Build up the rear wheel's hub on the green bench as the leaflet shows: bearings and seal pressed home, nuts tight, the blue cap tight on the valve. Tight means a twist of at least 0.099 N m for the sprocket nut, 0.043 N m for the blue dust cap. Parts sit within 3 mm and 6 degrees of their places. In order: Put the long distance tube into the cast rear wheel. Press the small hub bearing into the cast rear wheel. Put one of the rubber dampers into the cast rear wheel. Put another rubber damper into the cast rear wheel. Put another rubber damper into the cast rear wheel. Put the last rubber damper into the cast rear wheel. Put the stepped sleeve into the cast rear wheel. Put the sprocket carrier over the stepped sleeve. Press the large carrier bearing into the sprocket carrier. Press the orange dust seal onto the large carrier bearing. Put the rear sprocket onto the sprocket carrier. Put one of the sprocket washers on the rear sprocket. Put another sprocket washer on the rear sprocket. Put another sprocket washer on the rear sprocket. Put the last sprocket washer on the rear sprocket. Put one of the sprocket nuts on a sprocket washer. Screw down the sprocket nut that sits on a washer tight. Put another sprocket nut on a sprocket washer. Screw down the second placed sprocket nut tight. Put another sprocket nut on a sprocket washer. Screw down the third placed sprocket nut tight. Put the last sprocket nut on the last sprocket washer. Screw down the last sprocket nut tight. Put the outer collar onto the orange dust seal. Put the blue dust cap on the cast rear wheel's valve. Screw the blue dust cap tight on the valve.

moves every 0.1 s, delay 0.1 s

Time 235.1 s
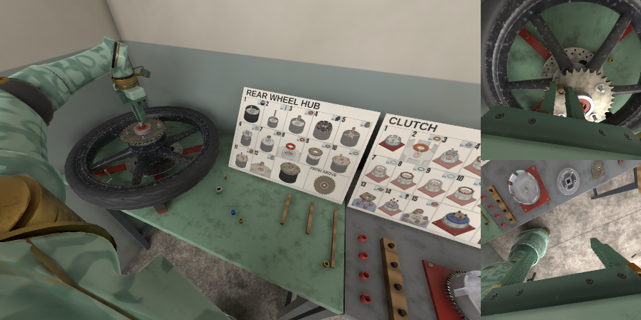C544 R629554211500600500582500443110e585490154 L410597400500600500587500450019e400544328 E535545

L500499499500441500500
L500500499500441500500
L500500500501442500500
L500500500501442500500
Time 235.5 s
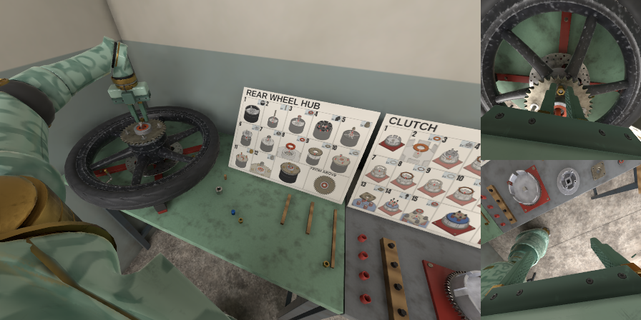C544 R629555211500600500582500443110e585490154 L410597399500600500593500537019e400545328 E535545

L499499500500442500500
L500499500500442500500
L501500499500442500500
L500500499500441500500
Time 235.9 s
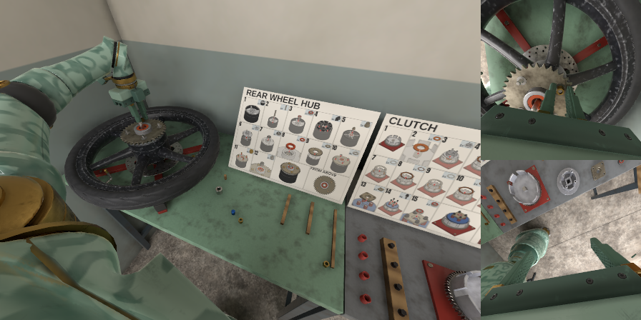C544 R629555211500600500582500443110e585490154 L410597400500600500530500595019e400545328 E535545

L499499500500441500500
L500500500501442501500e500499501
L500500499501442501500
L500499499501442500500
